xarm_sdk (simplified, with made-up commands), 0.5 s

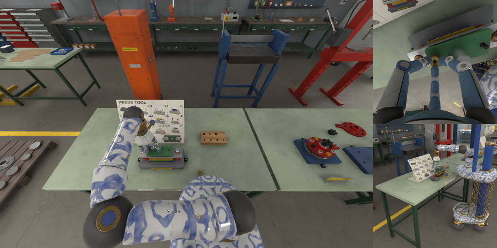R 354 355 1005, 0 0 -100, -76 -65 0, 16, tips 0 -16 147, 13 9 147, -13 8 147. Base. Head 0 50. Camera 17 151 1605, 65 0 -76, 0 -100 0
arm.set_servo_cartesian([353.8, 354.7, 1004.8, 179.8, -0.1, -49.2])
arm.set_gripper_position(93)
arm.move_thumb(0.0, -16.2, 146.7)
arm.move_index(12.5, 9.5, 146.7)
arm.move_middle(-13.3, 7.6, 146.6)
base.move(0.0, 0.0, 0.0)
head.move(0.1, 49.8)

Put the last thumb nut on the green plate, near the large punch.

arm.set_servo_cartesian([350.7, 322.3, 1060.0, 180.0, -0.2, -33.7])
arm.set_gripper_position(249)
arm.move_thumb(0.0, -27.3, 146.7)
arm.move_index(25.5, 14.9, 146.9)
arm.move_middle(-24.9, 14.5, 147.2)
head.move(0.0, 49.8)
